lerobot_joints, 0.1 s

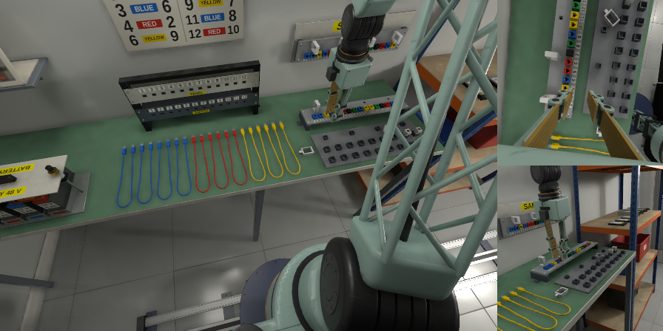R joints 22 34 122 -13 22 80, 620 -275 955, 0 -10 -100, -100 0 0, 40. Torso joints 163. Base. Camera 48 195 1579, 53 -12 -84, -22 -98 0
{"j1.pos": 22.4, "j2.pos": 34.3, "j3.pos": 121.5, "j4.pos": -13.2, "j5.pos": 22.5, "j6.pos": 79.6, "grip.pos": 23, "t1.pos": 162.9, "forward.pos": 0.0, "left.pos": 0.0, "turn_left.pos": 0.0}

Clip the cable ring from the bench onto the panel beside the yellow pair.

{"j1.pos": 26.6, "j2.pos": 34.7, "j3.pos": 121.0, "j4.pos": 6.8, "j5.pos": 25.9, "j6.pos": 57.2, "grip.pos": 23, "t1.pos": 162.9, "forward.pos": 0.0, "left.pos": 0.0, "turn_left.pos": 0.0}
